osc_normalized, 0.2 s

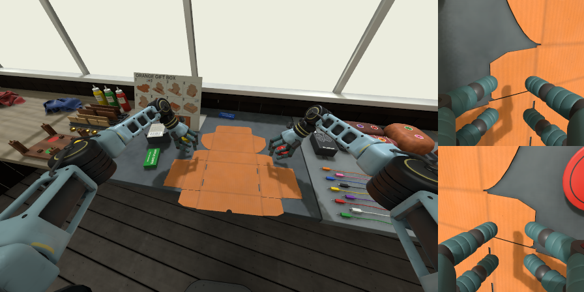R 625 -198 60, -1 47 -88, 0 -88 -47, 25, tips 19 -20 131, 19 21 131, -19 21 131, -19 -21 131. L 627 188 60, 0 -47 -88, 0 -88 47, 25, tips 19 21 131, 19 -21 131, -19 -21 131, -19 21 131. Base. Head 6 43. Camera 138 8 537, 73 7 -68, 10 -99 0

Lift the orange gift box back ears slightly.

[0.004, 0.004, -0.075, 0.000, 0.000, 0.000, 0.55, 0.000, 0.000, 0.000, 0.000, 0.000, 0.000, 0.000, 0.000, 0.000, 0.000, 0.000, 0.000, 0.006, -0.007, -0.073, 0.000, 0.000, 0.000, 0.55, 0.000, 0.000, 0.000, 0.000, 0.000, 0.000, 0.000, 0.000, 0.000, 0.000, 0.000, 0.000, 0.000, 0.000, 0.000, 0.000, 0.000]
